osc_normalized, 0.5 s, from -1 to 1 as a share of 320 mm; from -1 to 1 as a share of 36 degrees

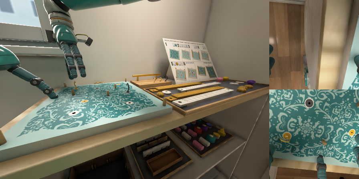R 549 36 882, -16 -6 -98, -93 -33 17, 126, tips 0 -75 146, 12 74 147, -12 74 147. L 504 167 817, 2 -16 -99, 1 -99 16, 126, tips 0 76 145, 12 -74 147, -12 -74 147. Base. Head -23 17. Camera 176 -36 924, 88 -37 -29, -39 -92 0

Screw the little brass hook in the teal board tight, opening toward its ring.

[-0.055, -0.022, 0.012, -0.008, 0.055, -0.251, -1.00, 0.000, 0.000, 0.000, 0.000, 0.000, 0.000, 0.000, 0.000, 0.000, 0.000, 0.000, 0.000, 0.000, 0.000, 0.000, -0.87, 0.000, 0.001, 0.004, 0.000, 0.000, 0.000, 0.000, 0.000, 0.000, 0.000, 0.000, 0.000, 0.000, 0.000]
